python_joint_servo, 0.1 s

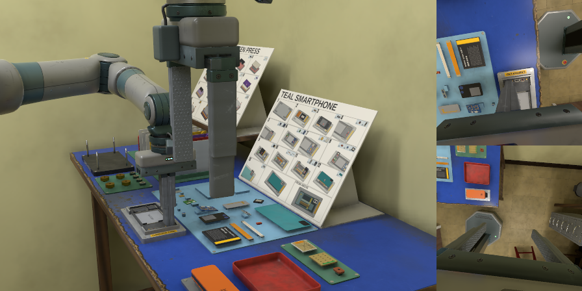R joints -11 123 35 127 -52 85 -131, 388 -349 1118, 0 0 -100, 0 -100 0, 128. L joints 90 43 -100 126 84 -82 -2, 479 179 832, 0 0 -100, -100 -7 0, 0. Torso joints 629. Base. Camera 219 -871 1285, 33 91 -25, 94 -35 -2
right.servo_j([-0.195, 2.154, 0.604, 2.217, -0.905, 1.487, -2.286])
right.gripper.move(0.128)
left.servo_j([1.575, 0.746, -1.740, 2.198, 1.470, -1.436, -0.037])
left.gripper.move(0.000)
torso.move(0.629)
base.move(0.000, 0.000, 0.000)

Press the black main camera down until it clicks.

right.servo_j([-0.198, 2.156, 0.605, 2.213, -0.904, 1.488, -2.288])
left.servo_j([1.564, 0.744, -1.747, 2.192, 1.457, -1.429, -0.039])
base.move(0.000, 0.000, -0.001)
